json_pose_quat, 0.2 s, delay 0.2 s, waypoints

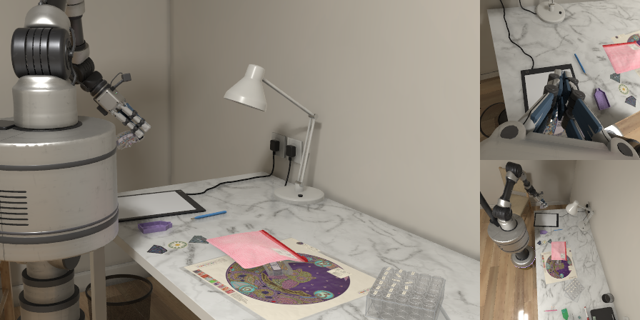R 515 -39 248, 20 -69 -70, -96 -26 -1, 1. Camera -1268 -759 631, 95 22 -24, 23 -97 2
{"arm": {"position": [0.515, -0.039, 0.248], "rotation": [0.230, 0.731, -0.562, 0.310], "gripper": 0.001}}

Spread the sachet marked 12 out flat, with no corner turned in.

{"arm": {"position": [0.501, -0.010, 0.335], "rotation": [0.313, 0.681, -0.511, 0.420]}}
